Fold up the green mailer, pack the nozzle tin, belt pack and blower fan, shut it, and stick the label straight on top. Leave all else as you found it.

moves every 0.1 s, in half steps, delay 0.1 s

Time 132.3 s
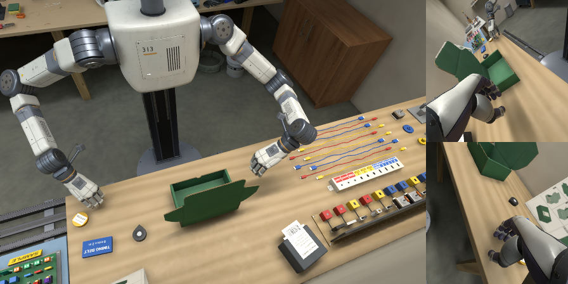C554 R399744355500600500587500450035t515522624i521572625m504572625r487573621l473575609e334670430 L559710375500600500594500534023t515472624i521435625m504434625r487434622l473431610e582679458

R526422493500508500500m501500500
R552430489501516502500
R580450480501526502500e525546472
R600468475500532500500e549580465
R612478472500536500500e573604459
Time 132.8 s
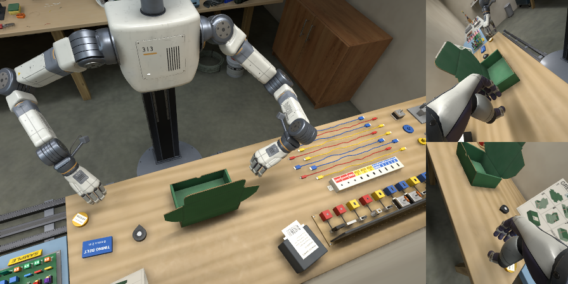C554 R410729353500600500580501440036t515522624i521573625m504573625r487573621l473575609e337675425 L559710375500600500594500534023t515472624i521435625m504434625r487434622l473431610e582679458

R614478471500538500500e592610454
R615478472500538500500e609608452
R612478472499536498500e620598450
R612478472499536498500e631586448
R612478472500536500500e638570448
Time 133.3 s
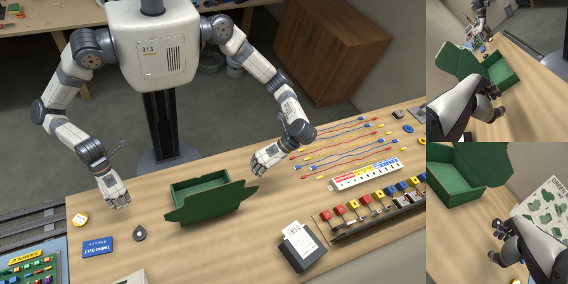C554 R435724346500600500560500420036t515522624i521573625m504573625r487573621l473575609e357695416 L559710375500600500594500534023t515472624i521435625m504434625r487434622l473431610e582679458

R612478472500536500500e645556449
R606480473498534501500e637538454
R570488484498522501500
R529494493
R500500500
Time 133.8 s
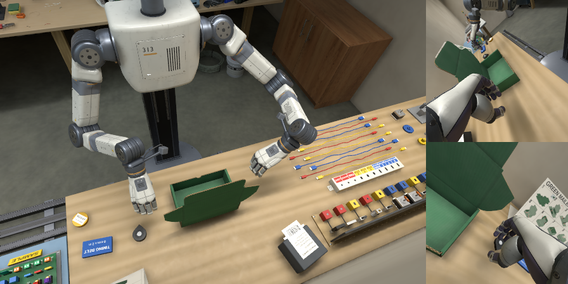C554 R460720340500600500535500406036t515522624i521573625m504573625r487573621l473575609e389708404 L560710375500600501594500534023t515472624i521435625m504434625r487434622l473431610e582679458

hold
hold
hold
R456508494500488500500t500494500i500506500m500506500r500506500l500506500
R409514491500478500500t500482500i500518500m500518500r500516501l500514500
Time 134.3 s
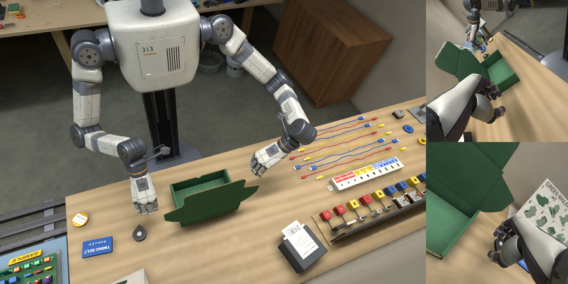C554 R460720340500600500535500406036t515521624i521573625m504573625r487573621l473575609e387707404 L560710375500600500594500534023t515472624i521435625m504434625r487434622l473431610e582679458

R375518486500470500500t500481500i500519500m500519500r500517501l500516499
R375518486502468499500i500513500r500514500
R380518486502468499500l500506498
R383518487500470500500l500503499
R383516487500470500500t500499500
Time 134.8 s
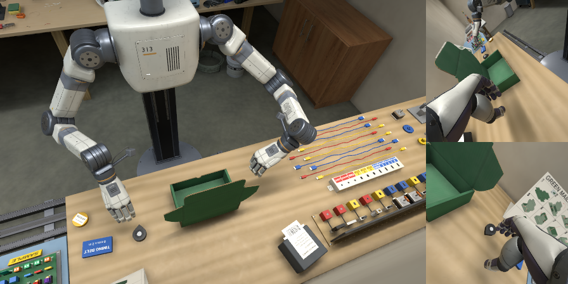C554 R432724337500600500558500418075t515502624i521592626m504592625r487592622l472593608e356693411 L559710375500600500594500534023t515472624i521435625m504434625r487434622l473431610e582679458

R381516488500470500500e411418528
R383518487500470500500e427422523
R383518487500470500500e439428520
R384516486500470500500e454440513
R390514487500472500500
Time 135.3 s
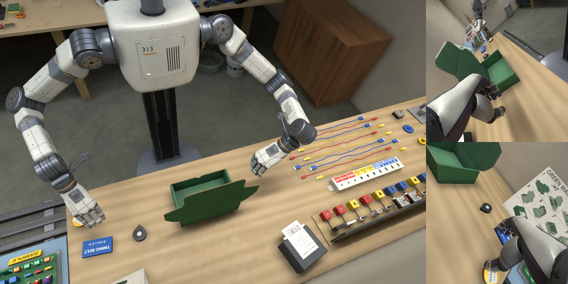C554 R405728334500600500575500434076t515501624i521592626m504592625r487593622l473594607e340677416 L559710375500600500594500534023t515472624i521435625m504434625r487434622l473431610e582679458

R428510491500482500500
hold
R498502501500498500500
hold
hold
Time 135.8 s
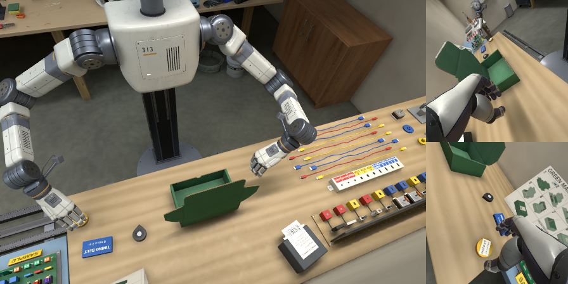C554 R390730332500600500583500444076t515501624i521592626m504592625r487593622l473594607e336672417 L559710375500600500594500534023t515472624i521435625m504434625r487434622l473431610e582679458

hold
hold
R502540499t500501500i500501500r500498500l500498501
R502578499t500505500i500499500m500499500
R503588501t500502500i500498500m500498500
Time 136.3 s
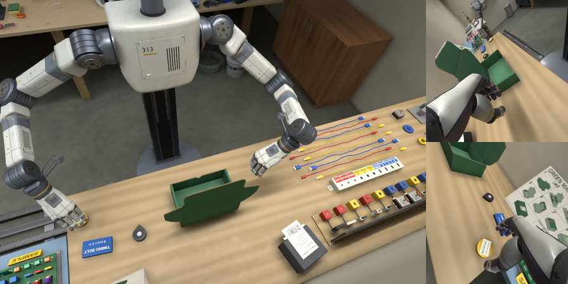C554 R391734332500600500583500444076t515502624i521593626m504592625r487592622l473593608e338675417 L559710375500600500594500534023t515472624i521435625m504434625r487434622l473431610e582679458

R500562500t500505500
R500532500t500499500
hold
hold
Rt500506500i500495500m500494500r500494500l500495501
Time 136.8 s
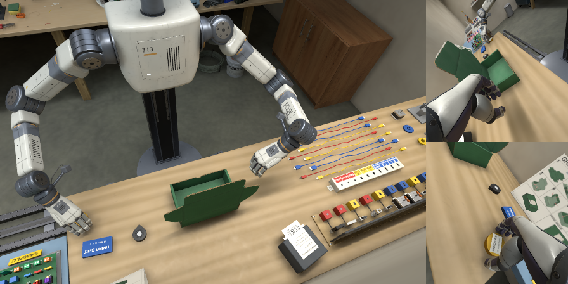C554 R391745332500600500583500444072t515504624i521591626m504591625r487591622l473592608e341679417 L559710375500600500594500534023t515472624i521435625m504434625r487434622l473431610e582679458

R500500500t500512500i500489500m500488500r500488500l500488501
Rt500512500i500489500m500488500r500488500l500487501
Rt500511500i500489500m500488500r500488500l500489500
Rt500499500i500501500m499500500r500496500l500498500
Rt500505499i500500499m500500499
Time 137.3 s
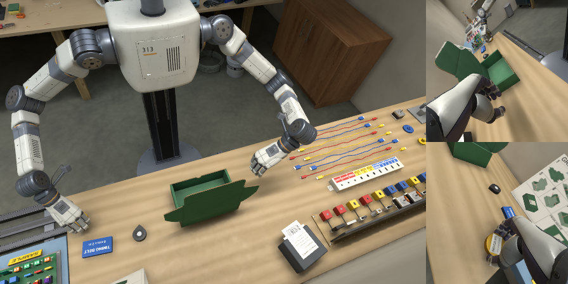C554 R391745332500600500583500444051t515513625i521579626m504579626r487576622l473577610e341679417 L559710375500600500594500534023t515472624i521435625m504434625r487434622l473431610e582679458

Rt501511498i500497499m500500499
Rt501514498i500494499m500497499
R500494500t501511499m500496499
R500468500t500512499i500490499m500492499r500497500l500497500
R504440500
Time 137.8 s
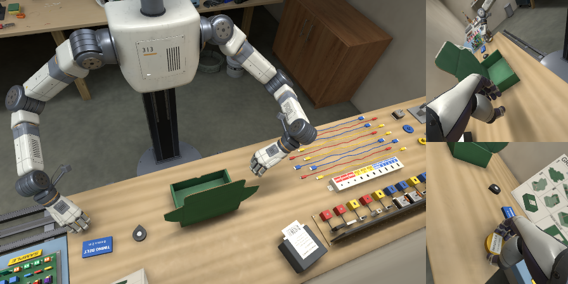C554 R391743332500600500583500444049t515516624i521580625m504580625r487576622l473578610e340678417 L559710375500600500594500534023t515472624i521435625m504434625r487434622l473431610e582679458

R522424501500506500500t500513498r500497500
R544430506500512500500t500515498
R573448511500518500500
R595466511500524500500
R607480513502526499500
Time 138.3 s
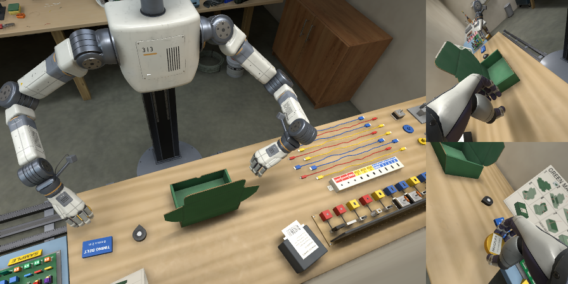C554 R401729334500600500578500437049t515515624i521579625m504579625r487573622l473576610e337674417 L559710375500600500594500534023t515472624i521435625m504434625r487434622l473431610e582679458

R609482512502528499500e555566482
R609482512500528500500e569576482
R609482512500528500500e582578479
R609482512500528500500
R607482513499528498500
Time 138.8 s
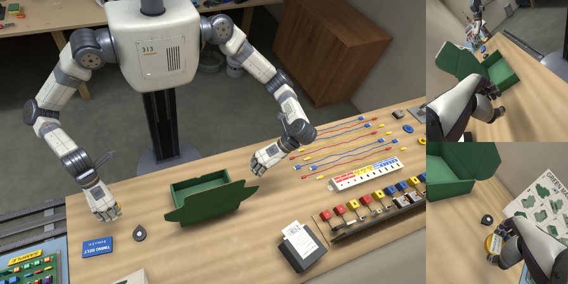C554 R430725337500600500559500419049t515515624i521579625m504579625r487573622l473576610e356693410 L559710375500600500594500534023t515472624i521435625m504434625r487434622l473431610e582679458

R609480512499530498500
R607480513500528500500
R607480513500528500500
R600482512500526500500
R567488509500518500500
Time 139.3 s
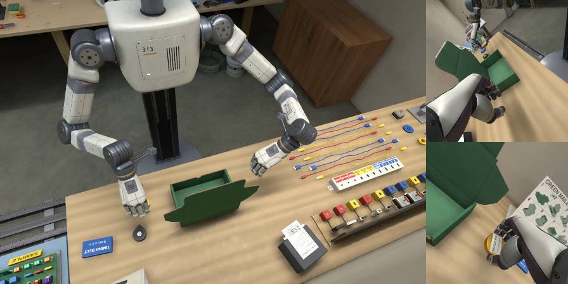C554 R456720340501600500538500407049t515515624i521579625m504579625r487573622l473576610e383706404 L559710375500600501594500534023t515472624i521435625m504434625r487434622l473431610e582679458

R528496503
hold
hold
hold
hold
